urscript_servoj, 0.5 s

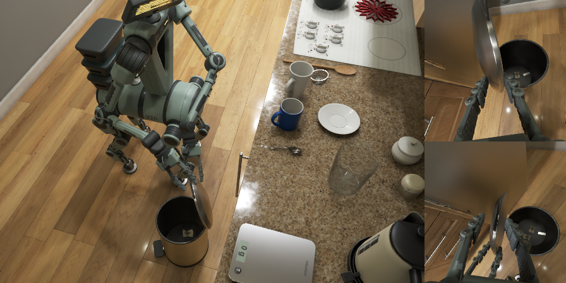R joints -30 8 40 131 -149 66 45, 374 -473 623, 66 -21 -72, -73 -42 -54, 49. L joints 52 -19 -111 69 -159 45 50, 373 -376 509, 33 -58 -75, -92 -38 -11, 34. Torso joints 250. Camera 680 -1147 1881, -17 58 -80, 96 28 0
servoj([-0.5244, 0.1424, 0.7036, 2.2875, -2.5957, 1.1488, 0.7816]) # right
rq_move(148) # right
servoj([0.9132, -0.3269, -1.9382, 1.2122, -2.7762, 0.7784, 0.8749]) # left
rq_move(180) # left
set_torso([0.250])

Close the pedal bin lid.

servoj([-0.5030, 0.1467, 0.6872, 2.2600, -2.6135, 1.1421, 0.7807]) # right
rq_move(255) # right
servoj([0.9221, -0.3212, -1.9403, 1.2114, -2.7364, 0.7409, 0.8453]) # left
rq_move(210) # left
